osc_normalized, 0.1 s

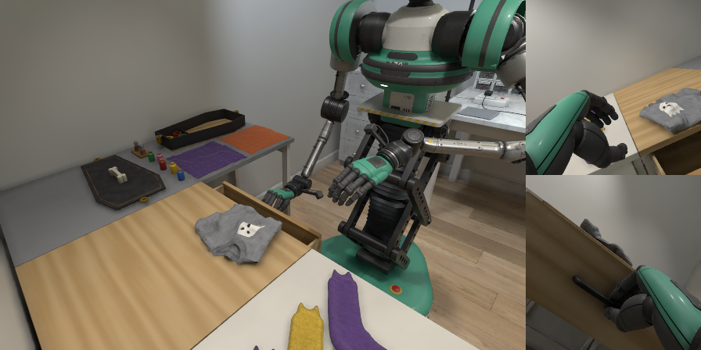R 442 -219 658, 80 8 -60, 59 7 80, 0, tips 15 39 123, 21 46 123, 5 46 122, -12 46 119, -28 49 109. L 478 69 901, 48 -33 -81, -86 -1 -50, 40, tips 15 -19 124, 21 -74 125, 4 -75 125, -12 -75 122, -27 -77 110. Base. Camera 1037 405 1330, -58 -64 -50, -72 69 -5

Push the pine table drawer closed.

[0.061, 0.001, -0.001, 0.002, -0.008, 0.005, 1.00, 0.000, 0.000, 0.000, 0.000, 0.000, 0.000, 0.000, 0.000, 0.000, 0.000, 0.000, 0.000, 0.000, 0.006, 0.002, 0.000, 0.000, 0.000, 0.000, 0.000, 0.000, 0.16, 0.000, 0.000, 0.000, 0.000, 0.000, 0.000, 0.000, 0.000, 0.000, 0.000, 0.000, 0.000, 0.000, 0.000, 0.000, 0.000, 0.000, 0.000]
